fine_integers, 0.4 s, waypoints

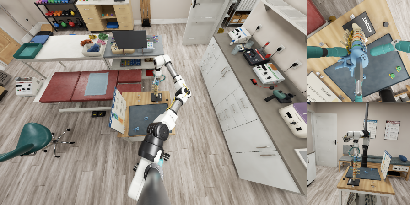R 221 -778 1122, 1 0 -100, -80 60 0, 46, tips 0 -30 167, 26 15 167, -25 15 167. Base. Head -69 61. Camera -6 -76 2030, 17 -44 -88, -94 -35 0
22129,-77753,112220,-14046,28010,12,4625,0,-2959,16687,2570,1482,16710,-2538,1470,16705,0,0,0,-12083,10722

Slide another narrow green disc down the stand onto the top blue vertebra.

21111,-71435,113449,-14197,28070,8,4560,0,-2884,16684,2502,1453,16702,-2472,1449,16694,-2,-8,0,-12089,10721
